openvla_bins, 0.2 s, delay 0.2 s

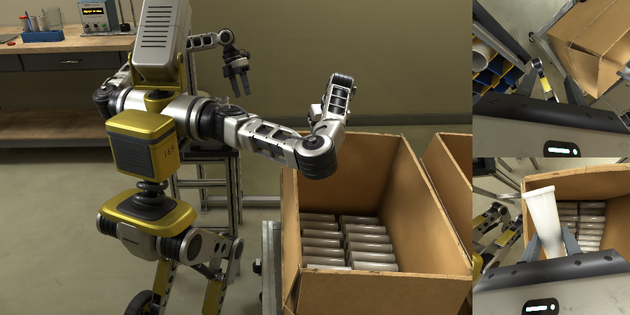R 265 -67 1214, -9 63 77, 98 -6 16, 41. L 24 -242 1447, 28 94 17, 55 -2 -83, 54. Base. Camera 1483, -4 -86 -51

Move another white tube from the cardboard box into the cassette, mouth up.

114 114 135 133 110 114 65 156 135 96 96 147 113 137 128 128 128
